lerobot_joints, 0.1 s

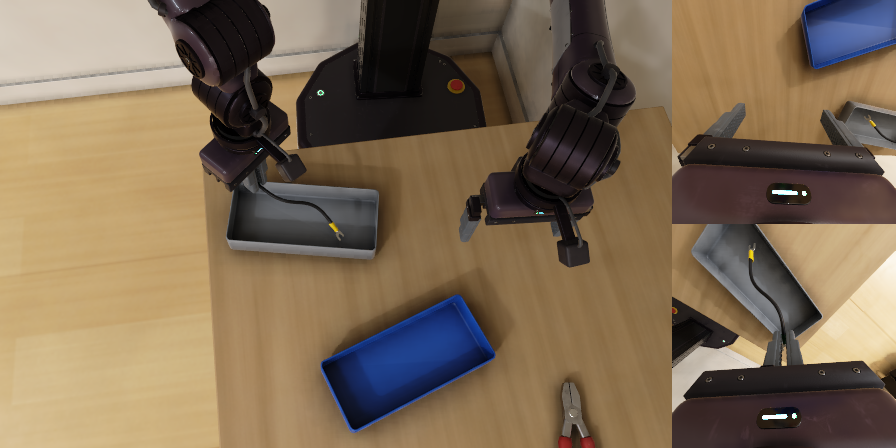R joints 98 52 -112 92 -74 4 84, 507 -300 114, 1 0 -100, 72 -69 1, 6. L joints 43 -16 -8 64 -19 -109 34, 613 31 143, 0 0 -100, 0 -100 0, 110. Torso joints 734. Camera 893 -220 857, -39 3 -92, 6 100 1
{"right_j1.pos": 98.4, "right_j2.pos": 52.1, "right_j3.pos": -112.2, "right_j4.pos": 92.4, "right_j5.pos": -73.6, "right_j6.pos": 3.9, "right_j7.pos": 83.8, "right_grip.pos": 6, "left_j1.pos": 43.2, "left_j2.pos": -15.6, "left_j3.pos": -7.5, "left_j4.pos": 63.5, "left_j5.pos": -18.6, "left_j6.pos": -109.4, "left_j7.pos": 33.8, "left_grip.pos": 100, "t1.pos": 733.7}

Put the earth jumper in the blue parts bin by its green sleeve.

{"right_j1.pos": 99.7, "right_j2.pos": 48.5, "right_j3.pos": -110.6, "right_j4.pos": 90.0, "right_j5.pos": -74.2, "right_j6.pos": 2.6, "right_j7.pos": 79.7, "right_grip.pos": 0, "left_j1.pos": 43.1, "left_j2.pos": -15.4, "left_j3.pos": -7.6, "left_j4.pos": 63.1, "left_j5.pos": -18.6, "left_j6.pos": -108.9, "left_j7.pos": 33.8, "left_grip.pos": 100, "t1.pos": 736.4}
